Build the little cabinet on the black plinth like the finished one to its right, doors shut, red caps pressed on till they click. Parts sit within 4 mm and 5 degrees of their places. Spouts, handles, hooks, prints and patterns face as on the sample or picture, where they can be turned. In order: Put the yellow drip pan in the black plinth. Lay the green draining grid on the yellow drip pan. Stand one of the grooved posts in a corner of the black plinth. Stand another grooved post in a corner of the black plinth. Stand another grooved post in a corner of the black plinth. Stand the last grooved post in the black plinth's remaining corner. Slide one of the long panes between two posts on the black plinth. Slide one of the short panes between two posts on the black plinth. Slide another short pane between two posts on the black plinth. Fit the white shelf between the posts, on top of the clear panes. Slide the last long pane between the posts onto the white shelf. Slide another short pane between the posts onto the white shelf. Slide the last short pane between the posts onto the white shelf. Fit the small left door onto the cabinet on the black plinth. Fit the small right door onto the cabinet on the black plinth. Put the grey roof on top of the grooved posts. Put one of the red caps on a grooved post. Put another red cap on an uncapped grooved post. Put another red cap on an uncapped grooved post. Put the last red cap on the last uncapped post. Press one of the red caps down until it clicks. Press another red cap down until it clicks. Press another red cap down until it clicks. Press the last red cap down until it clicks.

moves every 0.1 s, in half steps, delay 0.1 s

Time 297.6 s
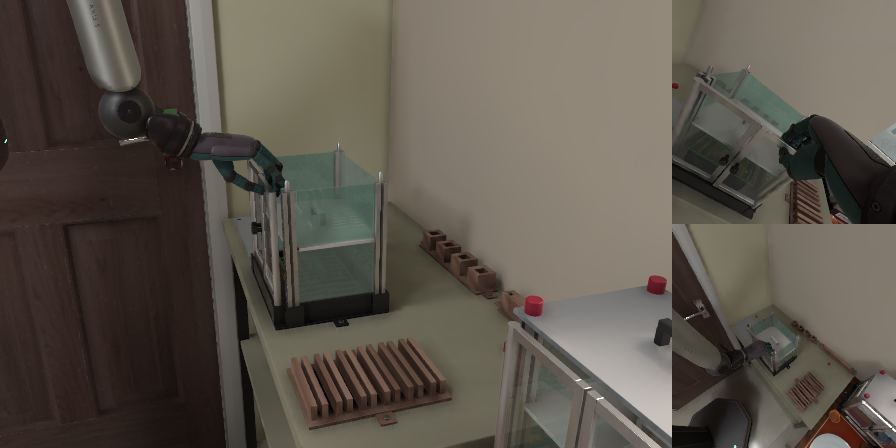C521 R467573476535592514587462530000t518556617i522570626m504570625r488572622l472589609e408450464

Rt494475508i500507500m500506500r500506500
Rt498491503r500500499
Rt501506499i499500499m501500500r500498500
Rt502511498m500499500r500498500
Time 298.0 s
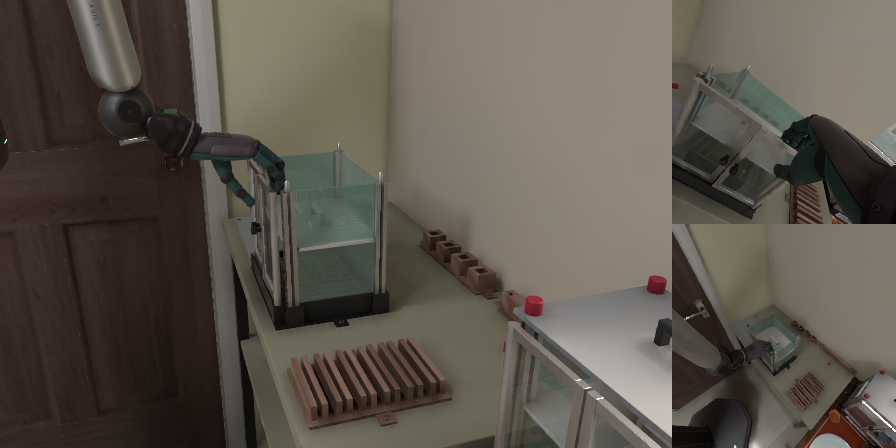C521 R467573476536592514587462530032t512531626i522578626m504577625r488579622l472589609e408450464

Rt502510497
hold
hold
hold
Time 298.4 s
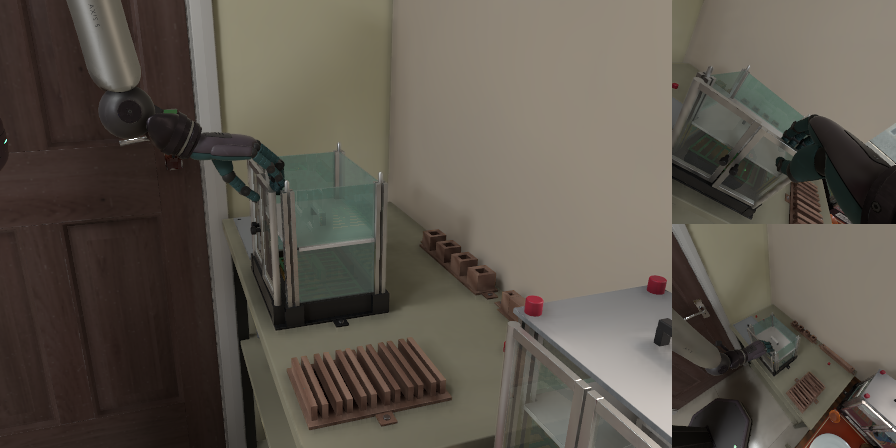C521 R467573476536592514587462530019t514543623i521577625m504576625r488577622l472589609e408450464

R500486498t501486502i500494500m500494500r500494500l500493500
R500468500t501487501i500499500m500499500l500484500
R498434500t501497499i500497499m500499499l500486500
R497404506502500502500t500495500i500495500m500495500r500495500l500495500
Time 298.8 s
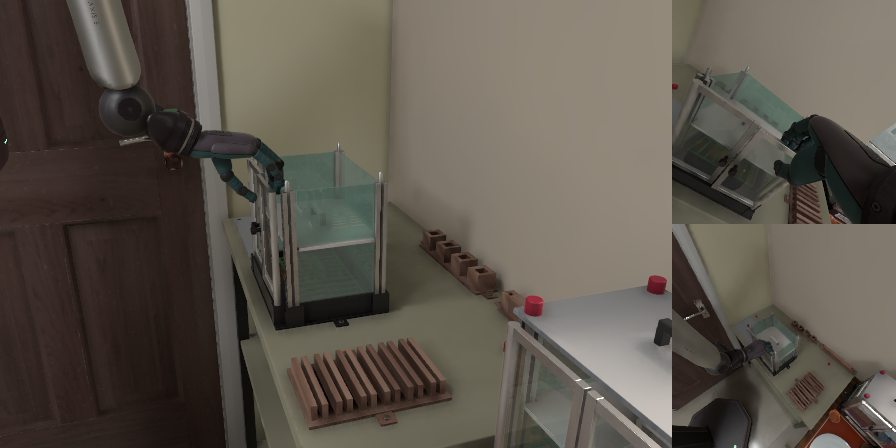C521 R467571476535593514587462530025t515533624i521573625m504573625r488573622l472580609e407449463

R496384524505498506500t500496501i500496500m500496500r500495500l500495500
R498384546509496509500i500496500m500496500r500495500l500495500
R500410580513496513500i500496500m500495500l500495500
R500446610518494516500i500496500l500496500
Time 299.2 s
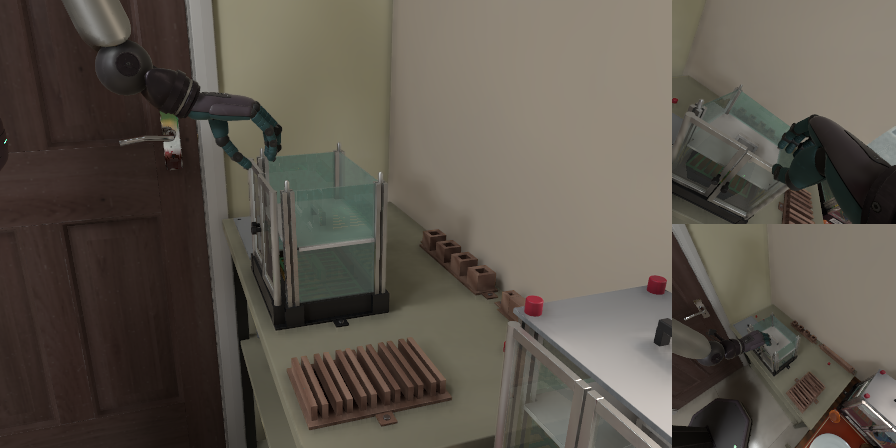C521 R467556479533593516588463530025t515529624i521569625m504570625r488567622l472571609e391438460

R501484633522492520500t500504499i500499500m500499500
R502510642524492522500t501512497i500496499m500499499
R500526643524492522500t500499500i500499500m500499500
R500532645522492520500e552534543
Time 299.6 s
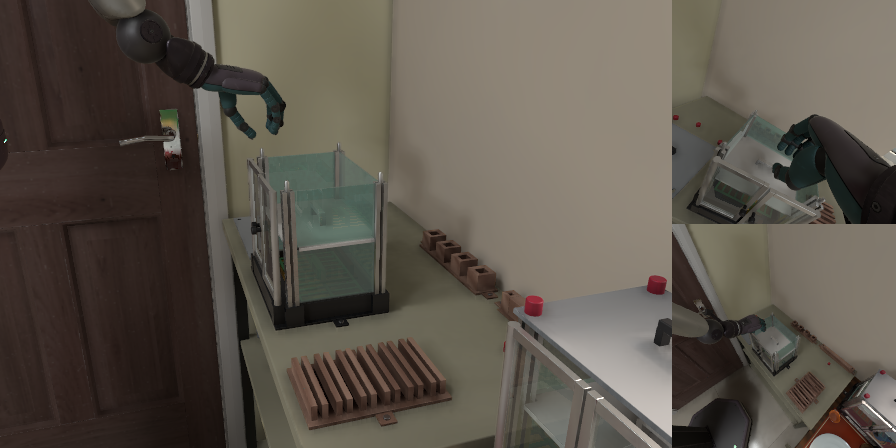C521 R467551501522593528591470530014t515536623i521564625m504566625r488566622l472567609e389437462

R498534645520494520500e549538554
R498534647516496519500
R498538645508498517500
R498544645499500514500
